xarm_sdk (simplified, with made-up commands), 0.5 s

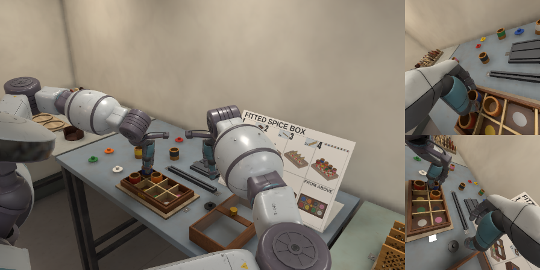R 744 174 944, 0 0 -100, 45 89 1, 52, tips 21 22 154, 34 94 155, 9 94 155. L 614 421 870, -1 3 -100, -45 -89 -2, 33, tips 21 -28 153, 30 -80 155, 6 -83 155. Base. Camera 238 -608 1511, 47 77 -43, 86 -51 1
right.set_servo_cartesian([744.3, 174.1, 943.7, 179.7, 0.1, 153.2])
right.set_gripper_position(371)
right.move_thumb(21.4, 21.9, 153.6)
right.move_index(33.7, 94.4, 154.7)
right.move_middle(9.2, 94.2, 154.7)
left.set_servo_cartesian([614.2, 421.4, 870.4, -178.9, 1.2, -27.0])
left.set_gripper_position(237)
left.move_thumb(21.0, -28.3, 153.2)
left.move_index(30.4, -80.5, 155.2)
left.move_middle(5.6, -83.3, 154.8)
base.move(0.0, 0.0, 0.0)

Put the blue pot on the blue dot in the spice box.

right.set_servo_cartesian([744.0, 174.4, 944.0, 179.7, 0.1, 153.2])
right.set_gripper_position(375)
right.move_thumb(21.5, 22.0, 153.6)
right.move_index(33.7, 94.2, 154.7)
right.move_middle(9.2, 93.9, 154.7)
left.set_servo_cartesian([613.2, 421.1, 860.1, -178.9, 1.2, -27.0])
left.set_gripper_position(130)
left.move_thumb(22.2, -39.3, 151.3)
left.move_index(29.9, -72.4, 153.1)
left.move_middle(5.7, -81.2, 154.1)
base.move(-0.2, 0.0, 0.0)
